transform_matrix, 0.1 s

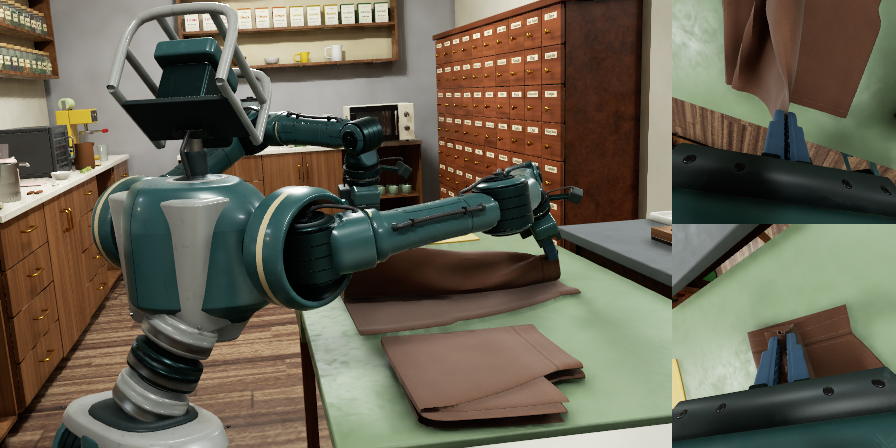R 711 -284 879, 57 -1 -82, -60 -68 -42, 9. L 355 -68 953, 13 16 -98, -64 -74 -21, 3. Base. Camera -659 -926 1238, 73 66 -18, 67 -74 -6
right matrix: 0.557 -0.602 0.572 0.711 -0.731 -0.682 -0.005 -0.284 0.393 -0.415 -0.821 0.879; gripper: 0.009
left matrix: 0.755 -0.642 0.134 0.355 -0.656 -0.737 0.164 -0.068 -0.007 -0.212 -0.977 0.953; gripper: 0.003
base: 0.000 0.000 0.000

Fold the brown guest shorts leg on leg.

right matrix: 0.561 -0.593 0.578 0.709 -0.740 -0.672 0.030 -0.288 0.370 -0.444 -0.816 0.872; gripper: 0.006
left matrix: 0.755 -0.638 0.151 0.343 -0.656 -0.732 0.185 -0.083 -0.008 -0.238 -0.971 0.929; gripper: 0.005
